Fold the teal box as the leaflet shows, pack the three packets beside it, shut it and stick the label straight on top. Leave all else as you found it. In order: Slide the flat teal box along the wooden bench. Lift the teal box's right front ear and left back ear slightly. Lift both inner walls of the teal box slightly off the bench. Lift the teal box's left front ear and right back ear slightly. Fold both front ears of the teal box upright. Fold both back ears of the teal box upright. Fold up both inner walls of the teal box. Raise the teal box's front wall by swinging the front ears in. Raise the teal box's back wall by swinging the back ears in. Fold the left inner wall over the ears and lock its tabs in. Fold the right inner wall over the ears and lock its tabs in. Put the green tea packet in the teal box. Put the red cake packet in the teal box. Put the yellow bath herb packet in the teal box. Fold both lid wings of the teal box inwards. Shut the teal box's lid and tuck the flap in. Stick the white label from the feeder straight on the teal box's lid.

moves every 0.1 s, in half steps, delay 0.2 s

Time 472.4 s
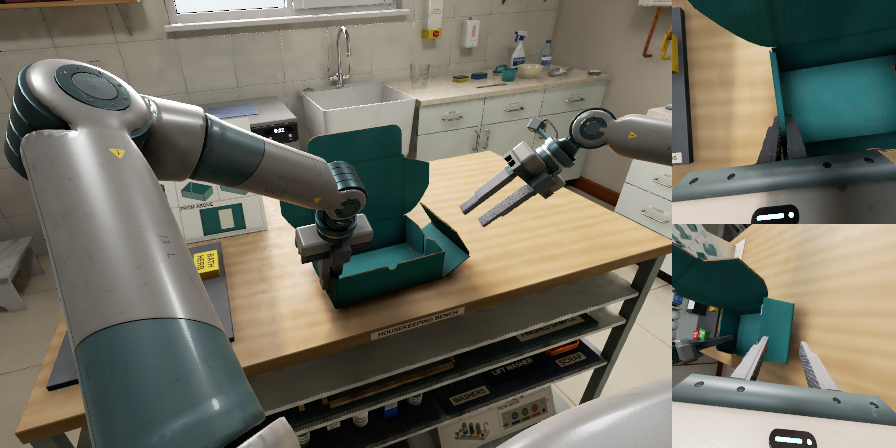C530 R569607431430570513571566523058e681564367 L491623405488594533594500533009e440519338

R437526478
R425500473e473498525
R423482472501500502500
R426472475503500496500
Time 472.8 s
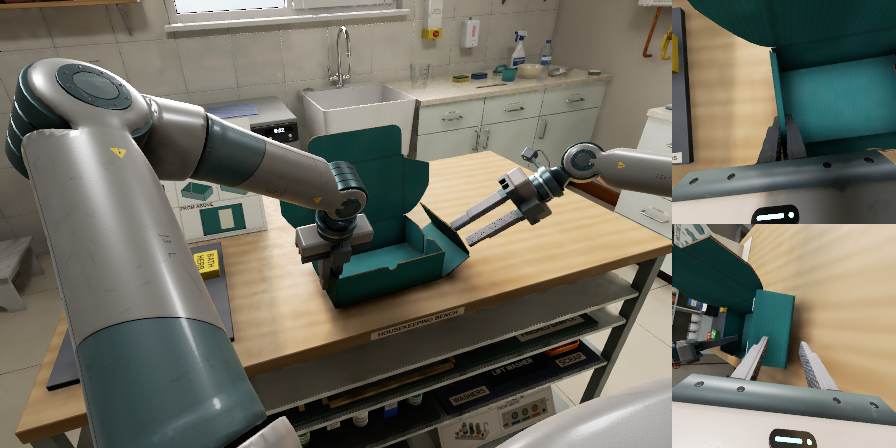C530 R562614429423562510563575521058e680570369 L492623405488594533594501533009e440519338

R436472476503500489500
R443472479506500483503
R447480479509500475500
R448486481511500466503
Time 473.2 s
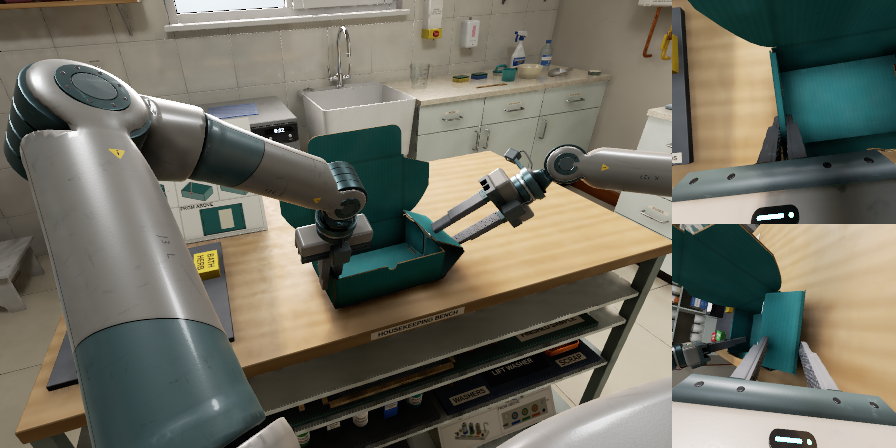C530 R550610425425565511566572522061e674564374 L491623405488594533594501533009e440519338

R458496482514500455500
R468504488519500444500e395402543
R482514492522500433500
R491520496524500429495
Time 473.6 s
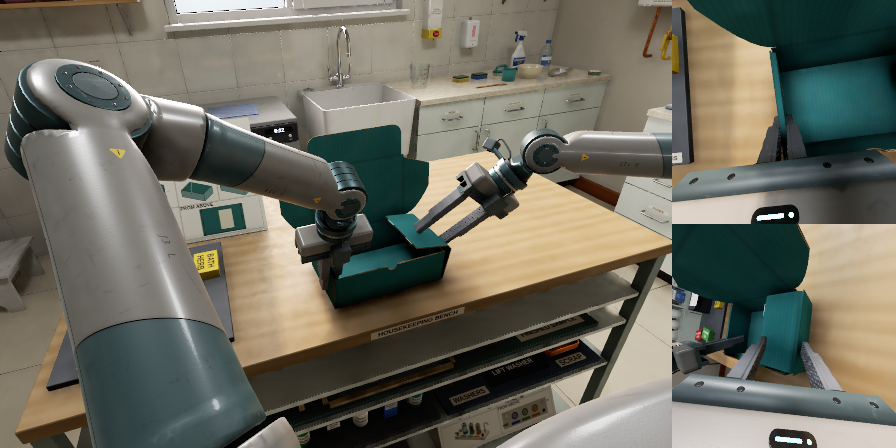C530 R544609423437576515577558525064e662553380 L491623405488594533594501533009e440519338

R496528497523500427500
R503534501524500432489
R508538502518500446500
R514538504513500465477e429476512
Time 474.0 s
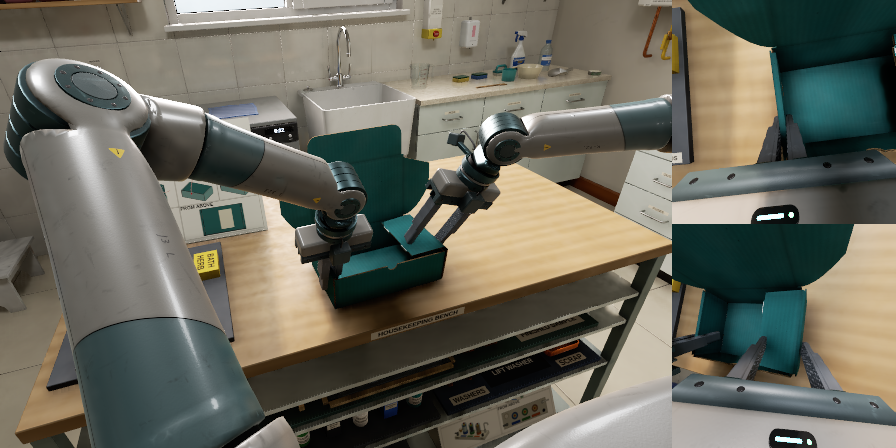C530 R542612422469592525592523531064e642538385 L491623405488594533594501533009e440519338

R519534505508500482500e470498508
R522530506502500492480e491508505
R521524504
R517520502500500500482
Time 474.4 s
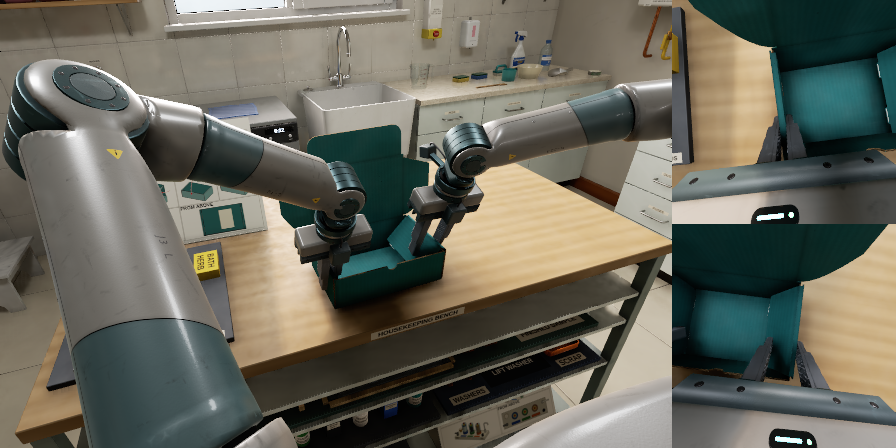C530 R544618423487594532595502532029e634535386 L491623405488594533594501533009e440519338

R513514502
hold
hold
R507514501
